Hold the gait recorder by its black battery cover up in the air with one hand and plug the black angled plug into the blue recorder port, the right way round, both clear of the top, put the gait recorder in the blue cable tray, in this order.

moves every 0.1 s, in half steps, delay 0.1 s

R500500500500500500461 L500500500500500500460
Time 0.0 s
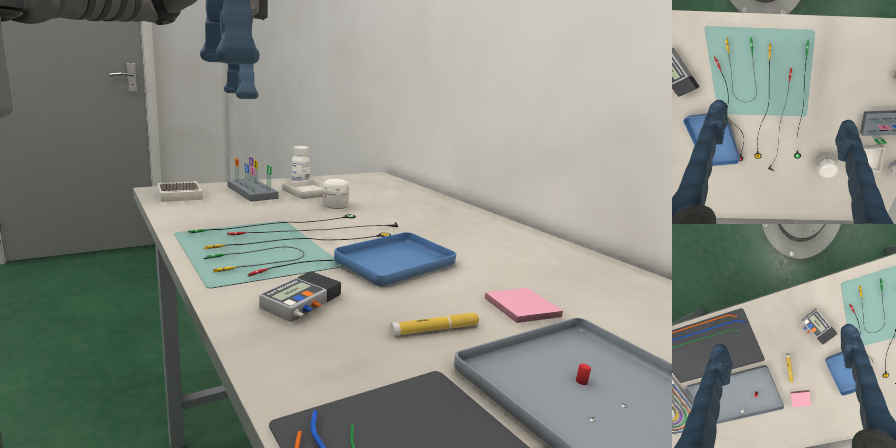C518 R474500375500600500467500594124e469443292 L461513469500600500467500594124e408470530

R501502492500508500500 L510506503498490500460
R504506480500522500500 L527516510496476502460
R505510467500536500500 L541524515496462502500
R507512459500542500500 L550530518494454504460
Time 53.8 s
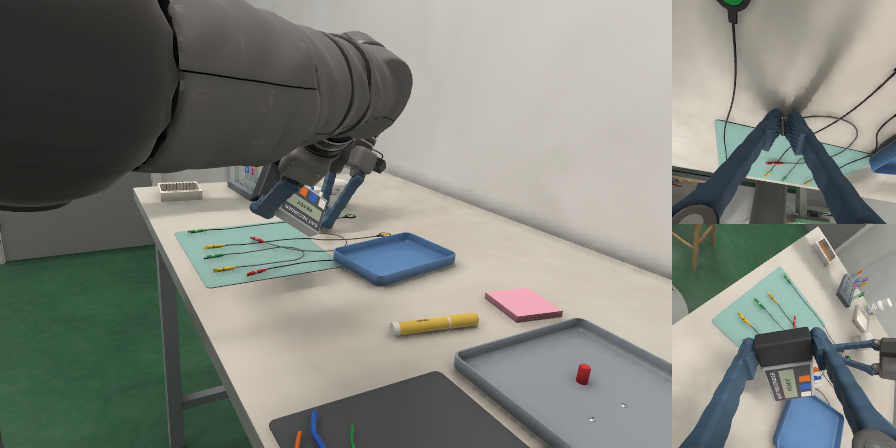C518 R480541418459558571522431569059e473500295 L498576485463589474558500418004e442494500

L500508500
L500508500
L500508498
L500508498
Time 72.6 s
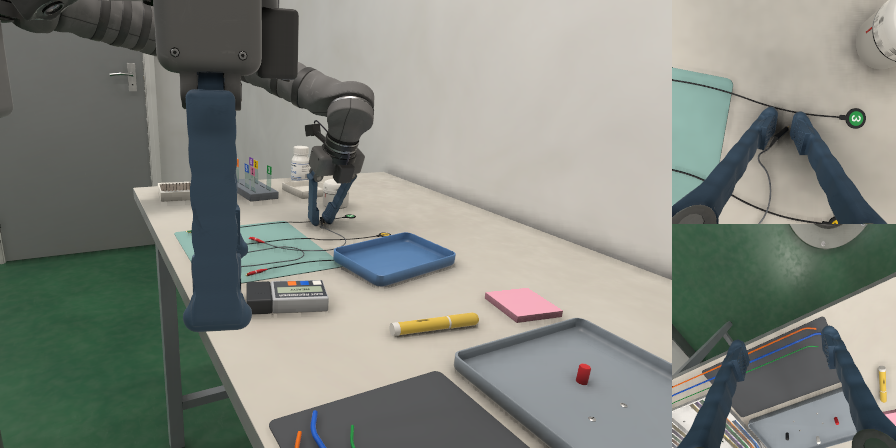C518 R483533322501600500482500598085e439457252 L497577498482593533588500548016e436492508

hold
hold
hold
hold
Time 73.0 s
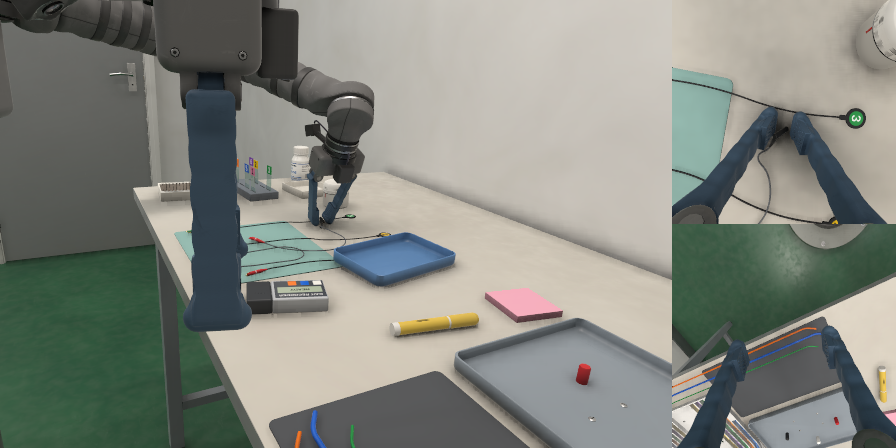C518 R483533322501600500482500598085e439457252 L497577498482593533588500548016e436492508

hold
hold
hold
hold
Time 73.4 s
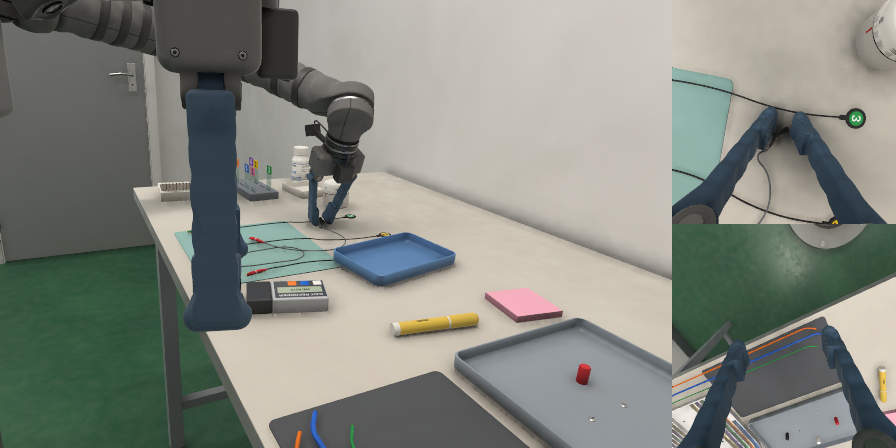C518 R483533322501600500482500598085e439457252 L497577498482593533588500548016e436492508

hold
hold
hold
hold
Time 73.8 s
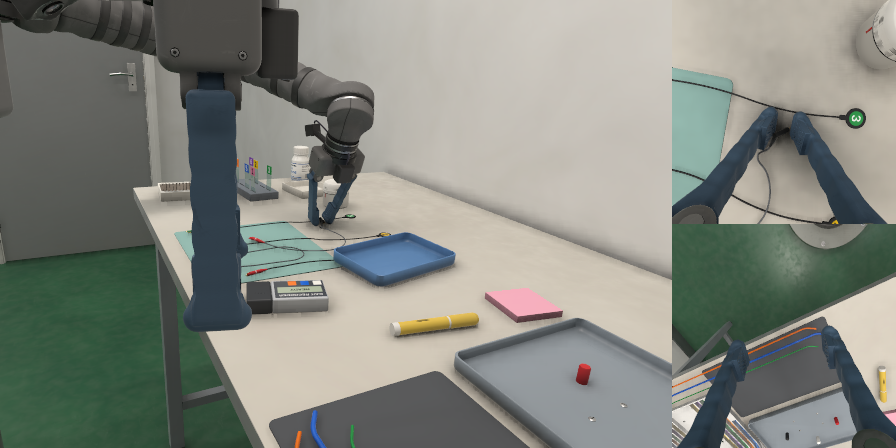C518 R483533322501600500482500598085e439457252 L497577498482593533588500548016e436492508

hold
hold
hold
hold
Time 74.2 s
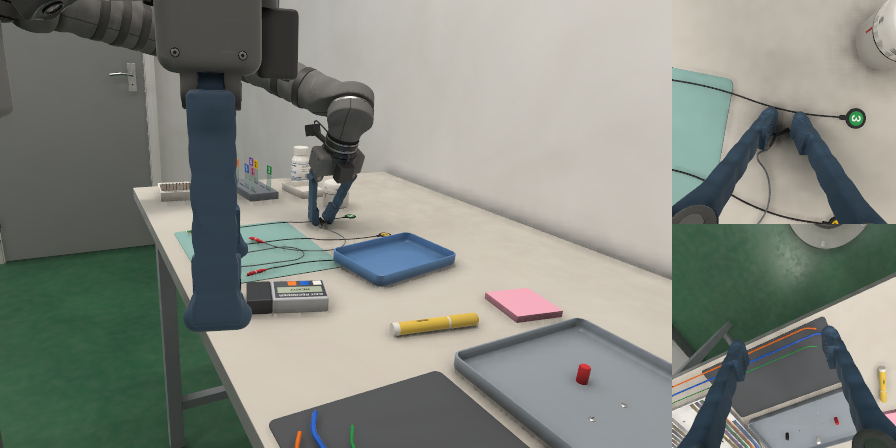C518 R483533322501600500482500598085e439457252 L497577498482593533588500548016e436492508

hold
hold
hold
L500502502500512500500
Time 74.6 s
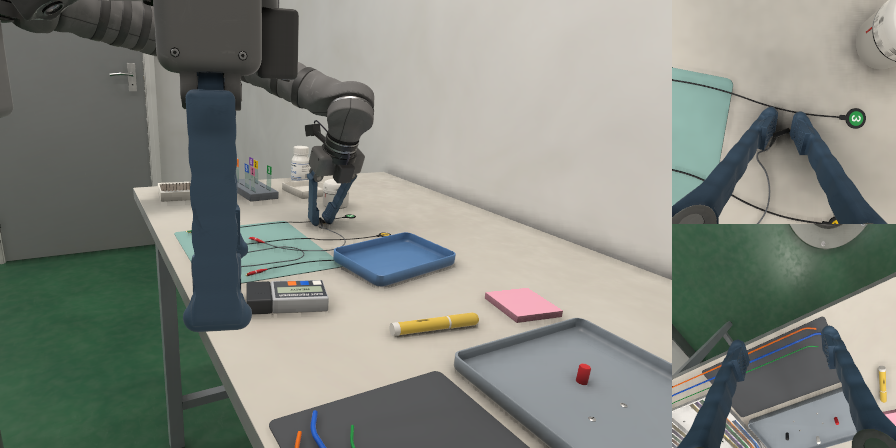C518 R483533322501600500482500598085e439457252 L497577498482593533588500548016e436492508

L502500504500524500495
L504498506496536498500
L506498505492544497497
L508498503488548497500
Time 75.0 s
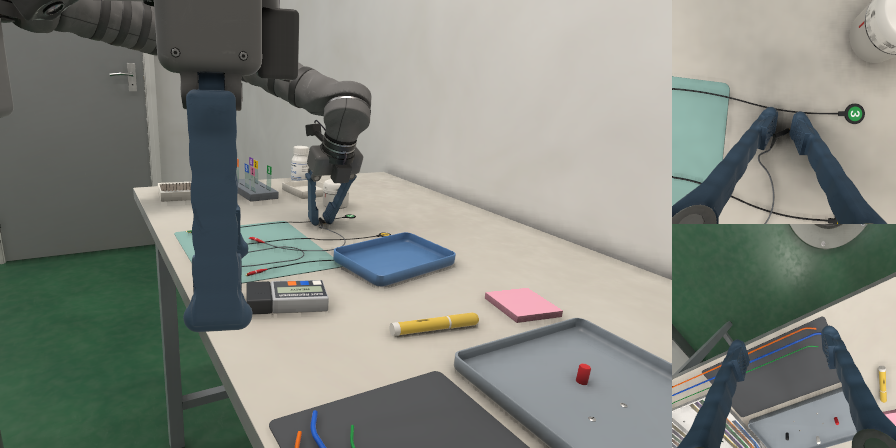C518 R483533322501600500482500598085e439457252 L497577498485593534592500539016e435491510

L508500501486550497500
L508500497484548497500
L506500496482544497500
L505500490476532498500
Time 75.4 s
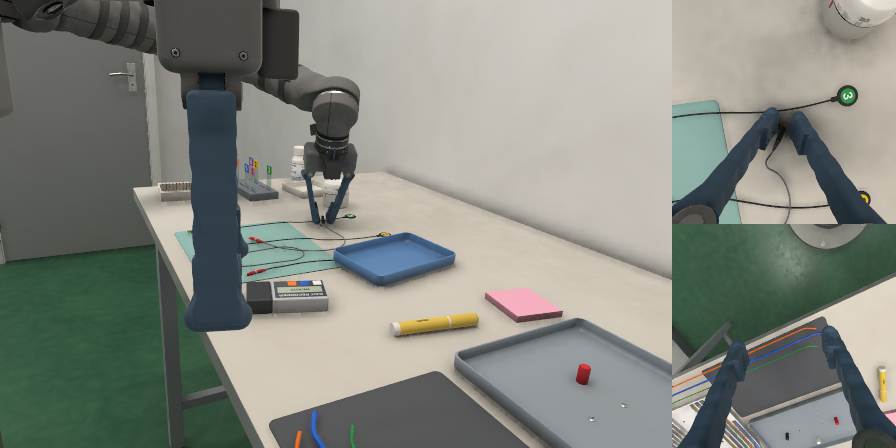C518 R483533322500600500482500598085e439457252 L499577499495595530599501514013e430490514

L503500484472520498500
L503500482470510498500
L502500480470504498500
L502500480470500498500
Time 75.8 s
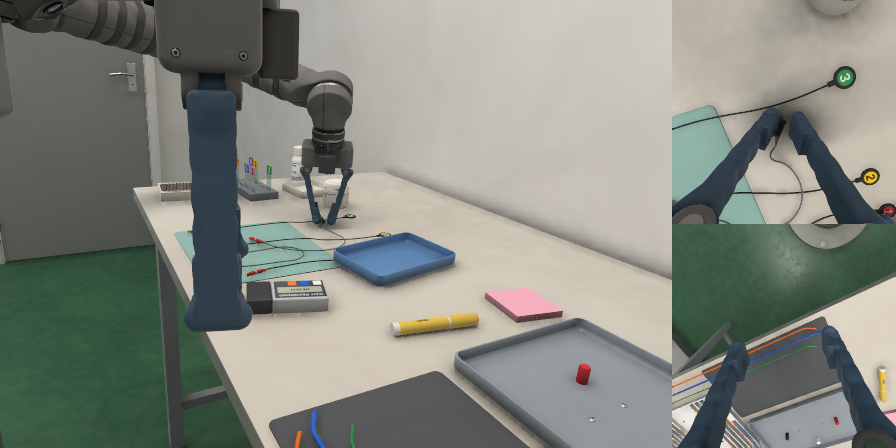C518 R483533322501600500482500598085e439457252 L499577496499599517600501499013e426491518

L501500482472500500500
L501502486
hold
hold
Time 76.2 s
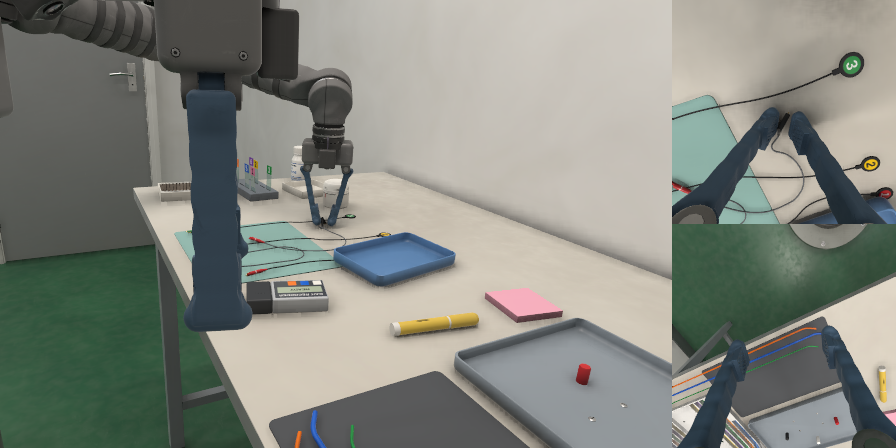C518 R483533322501600500482500598085e439457252 L500577494500600502600500499013e423493520

hold
hold
L500500500500500500487
hold
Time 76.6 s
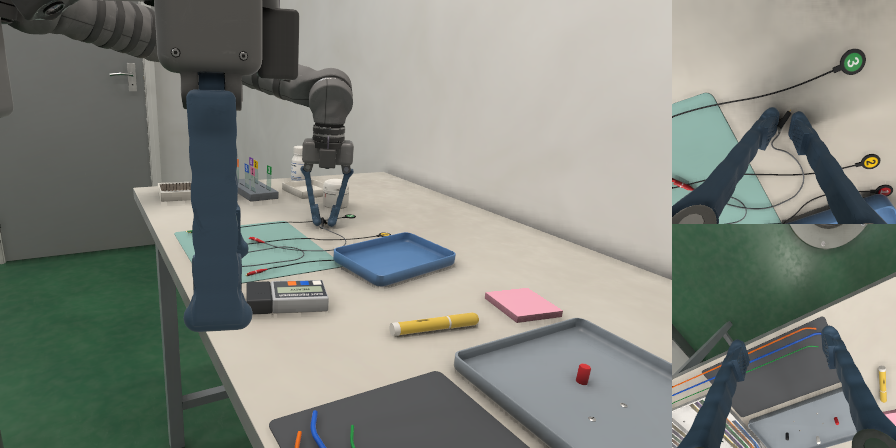C518 R483533322501600500482500598085e439457252 L500578493499600500600501499013e423493520

hold
hold
hold
hold
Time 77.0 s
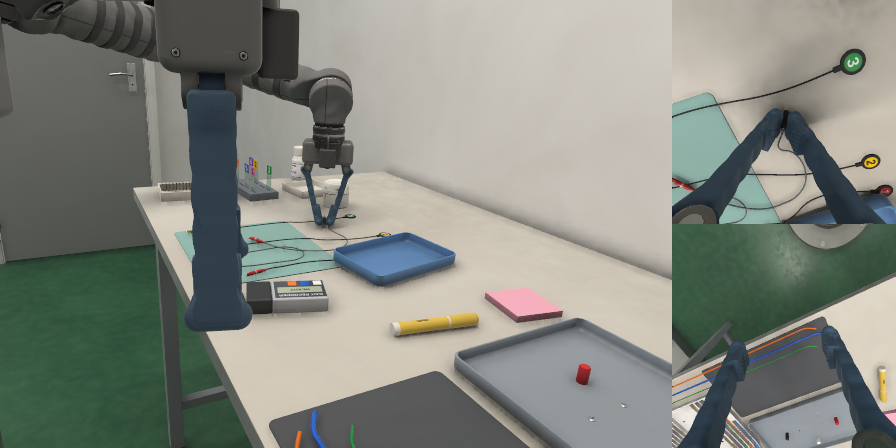C518 R483533322501600500482500598085e439457252 L500578493499600500600501499005e423493520

hold
hold
hold
hold
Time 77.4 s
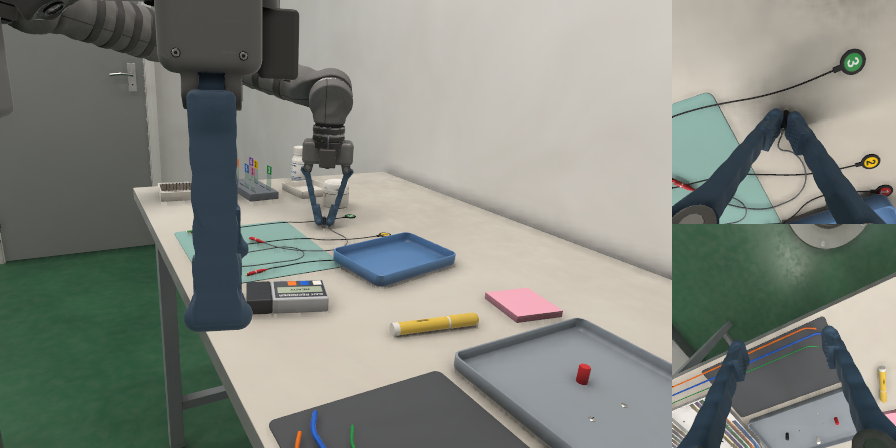C518 R483533322501600500482500598085e439457252 L500578493499600500600501499004e423493520

hold
hold
hold
L500500500500500500510
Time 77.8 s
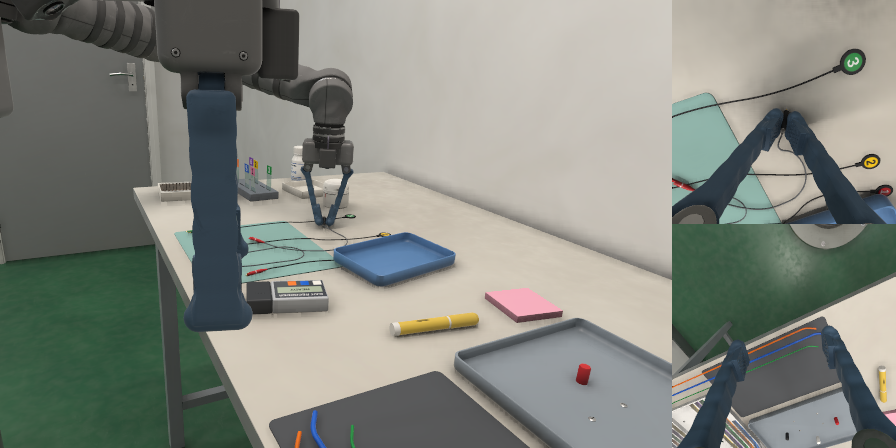C518 R483533322501600500482500598085e439457252 L500578493499600500600501499004e423493520

L500500500500500500504
hold
hold
hold
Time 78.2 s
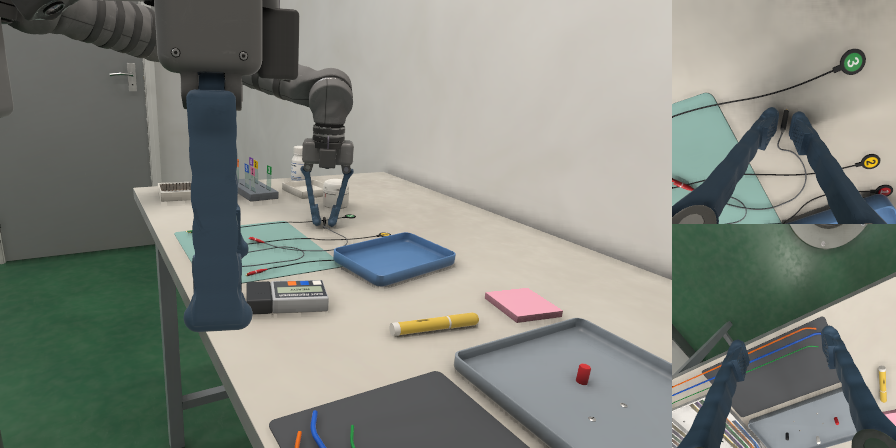C518 R483533322501600500482500598085e439457252 L500578493499600500600501499016e423493520

hold
hold
L500500498
L502500496
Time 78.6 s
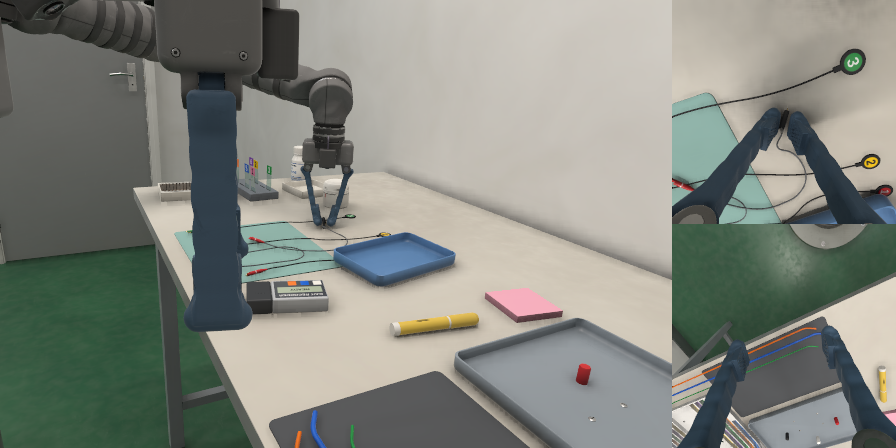C518 R483533322501600500482500598085e439457252 L500578493499600500600501499010e423493520

L502498494
L502498494500500500490
L500498496
hold
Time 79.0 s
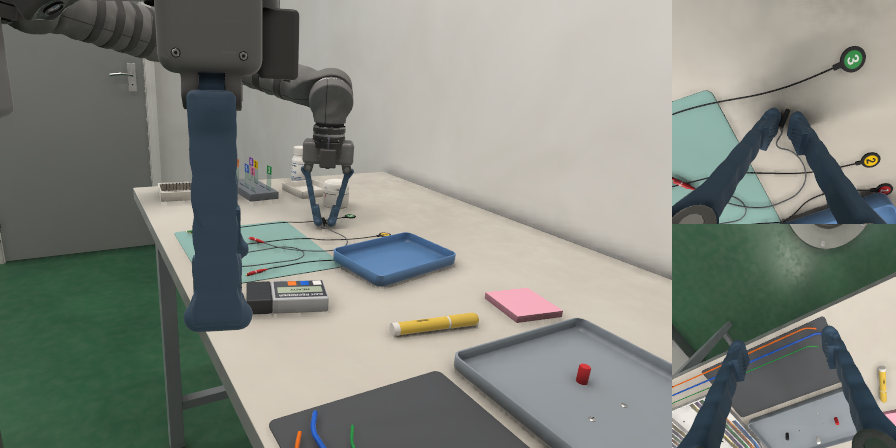C518 R483533322500600500482500598085e439457252 L500578492499600500600501499010e424493519

hold
hold
hold
hold
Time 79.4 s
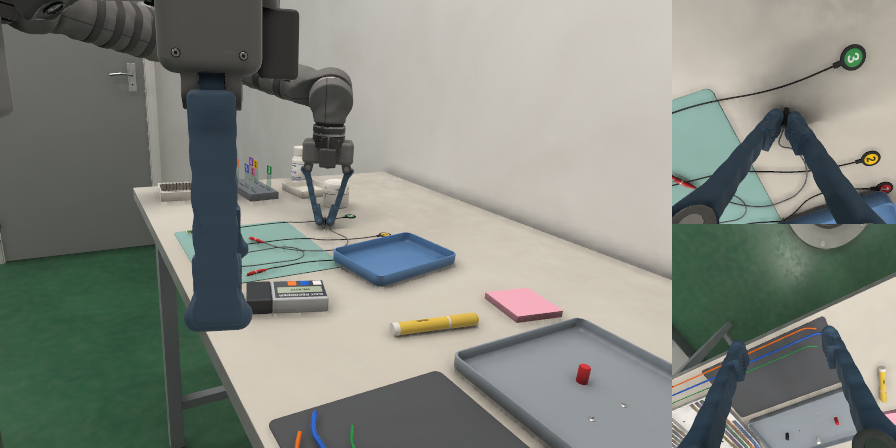C518 R483533322501600500482500598085e439457252 L500577492500600500600500499004e424493519

hold
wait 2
L500502500
L500506500
L500508500
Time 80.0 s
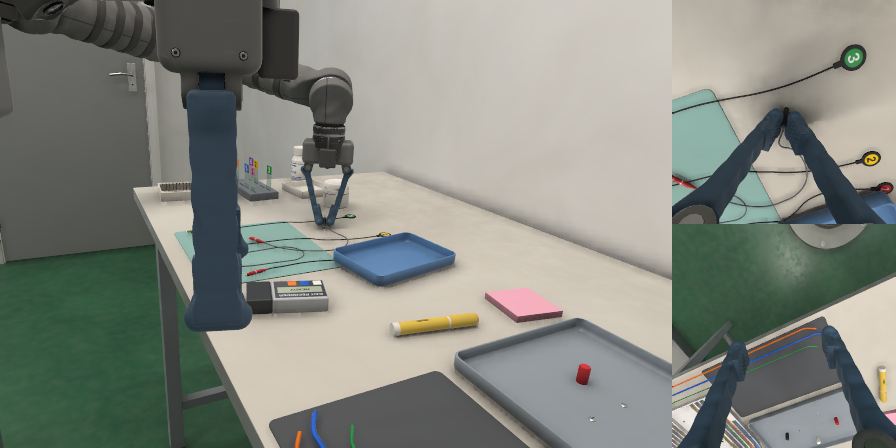C518 R483533322501600500482500598085e439457252 L500577492499600500600501499004e424493519

L500512500
hold
hold
L498512500498500500500
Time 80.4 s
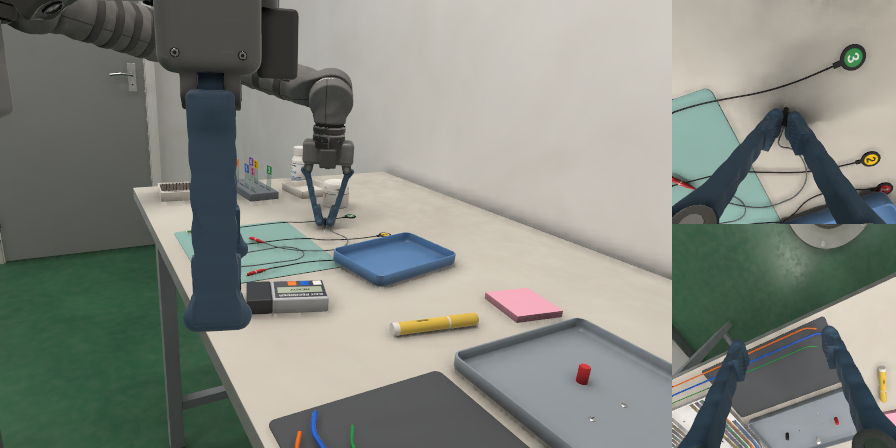C518 R483533322501600500482500598085e439457252 L500578492500600501600500499004e424493519

hold
hold
hold
L498482500496498502500
L498454500494496504500
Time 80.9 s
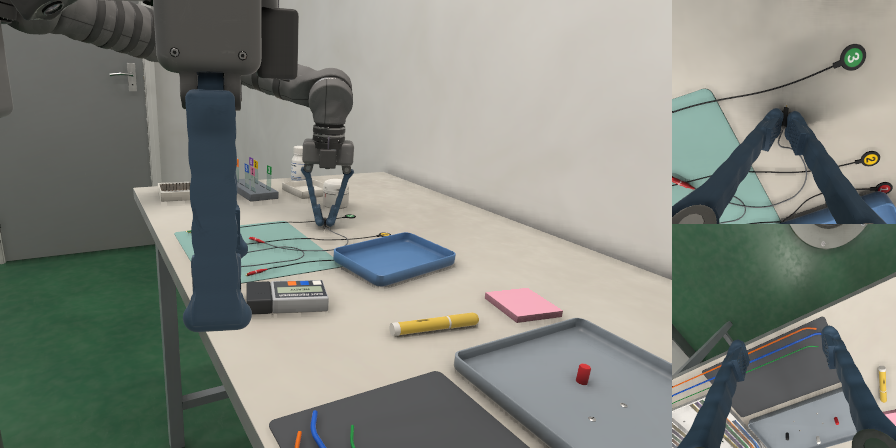C518 R483533322501600500482500598085e439457252 L500578492500600500600500499004e423493519

L498426496492494505500
L497410488490492505500
L496410476481488510500
L493412464471482512500
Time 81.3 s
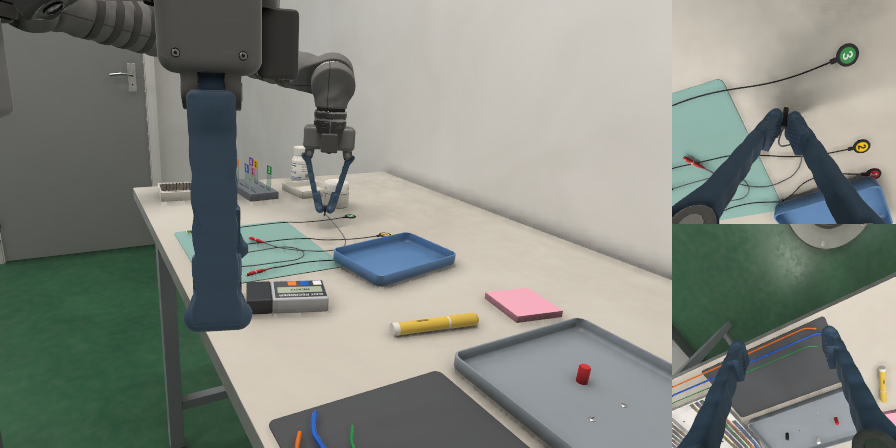C518 R483533322501600500482500598085e439457252 L499569491498600497600502502004e423489521

L490416451463478517500
L489416443459474517500
L489418437457474517500
L489420435457474517500
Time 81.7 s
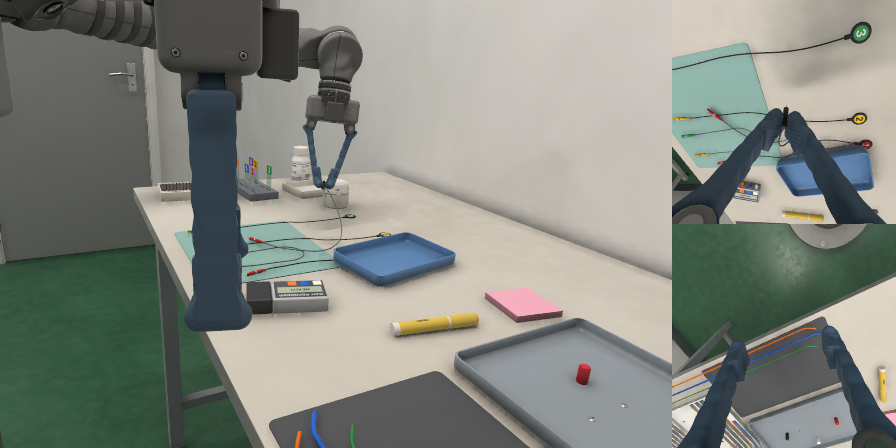C518 R483533322501600500482500598085e439457252 L498555485492597479599510512004e423486521

L489428435457474515500
R500502506 L489438437457474513500
R497508542500500498500 L491450441457474512500
R495514583502500494500 L492458445454474508500
